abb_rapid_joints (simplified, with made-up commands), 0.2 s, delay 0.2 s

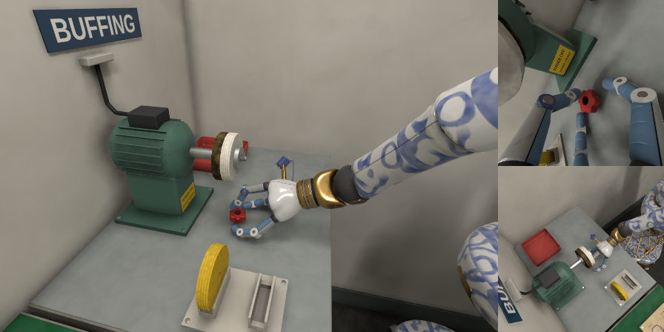R joints -38 54 -45 118 -10 -48 -139, 682 6 33, 91 -1 -42, -42 0 -91, 49, tips 0 -8 147, 39 22 146, -39 22 147. Torso joints 449. Base. Camera 539 464 427, 21 -83 -51, -97 -25 0
MoveAbsJ [-38.3,54.3,-44.7,118.5,-9.8,-48.2,-138.6], v10, fine, tool0;
g_MoveTo 49.0;
Set_thumb [0.0,-7.8,146.7];
Set_index [38.8,22.5,146.5];
Set_middle [-38.8,22.4,146.7];
Set_torso [448.8];
Set_base [0.0,0.0,0.0];

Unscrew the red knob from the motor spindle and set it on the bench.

MoveAbsJ [-38.2,54.3,-44.7,118.4,-9.9,-48.3,-138.5], v10, fine, tool0;
g_MoveTo 44.4;
Set_thumb [0.0,-7.7,146.5];
Set_index [35.8,20.4,147.5];
Set_middle [-35.8,20.4,147.7];
Set_base [-0.1,0.0,0.0];
